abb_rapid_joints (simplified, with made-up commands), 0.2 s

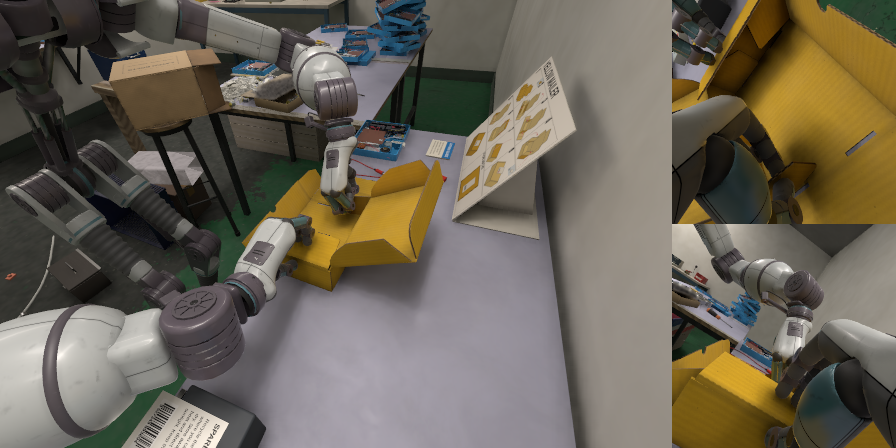R joints 71 53 -58 101 134 -47 -79, 644 -88 86, 3 60 -80, 5 80 60, 33, tips 21 31 153, 30 85 154, 6 84 153. L joints 81 48 -66 110 66 -63 -44, 690 134 34, 36 21 -91, 1 97 23, 0, tips 29 -47 131, 27 -67 136, 9 -56 78. Torso joints 429. Base. Camera 878 -413 533, -29 66 -70, 93 36 -5
T_ROB_R: MoveAbsJ [70.6,53.0,-57.9,100.6,133.7,-47.2,-79.2], v10, fine, tool0;
T_ROB_R: g_MoveTo 33.4;
T_ROB_R: Set_thumb [21.3,30.6,152.8];
T_ROB_R: Set_index [29.5,84.8,154.4];
T_ROB_R: Set_middle [5.9,84.1,153.5];
T_ROB_L: MoveAbsJ [80.9,48.1,-65.6,110.0,66.0,-63.4,-43.8], v10, fine, tool0;
T_ROB_L: g_MoveTo 0.0;
T_ROB_L: Set_thumb [28.7,-47.0,131.3];
T_ROB_L: Set_index [27.5,-66.8,135.8];
T_ROB_L: Set_middle [8.7,-55.8,78.3];
Set_torso [428.8];
Set_base [0.0,0.0,0.0];

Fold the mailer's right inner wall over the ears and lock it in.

T_ROB_R: MoveAbsJ [78.0,53.3,-65.3,102.2,124.3,-45.9,-68.9], v150, fine, tool0;
T_ROB_R: g_MoveTo 27.1;
T_ROB_R: Set_thumb [22.3,36.3,151.8];
T_ROB_R: Set_index [29.5,81.8,153.5];
T_ROB_R: Set_middle [5.9,84.6,154.6];
T_ROB_L: MoveAbsJ [80.8,47.6,-66.3,109.0,65.6,-63.8,-44.2], v30, fine, tool0;
T_ROB_L: Set_thumb [27.1,-66.3,121.2];
T_ROB_L: Set_index [31.6,-46.1,121.5];
T_ROB_L: Set_middle [8.7,-55.8,78.2];
Set_base [0.0,0.1,0.0];
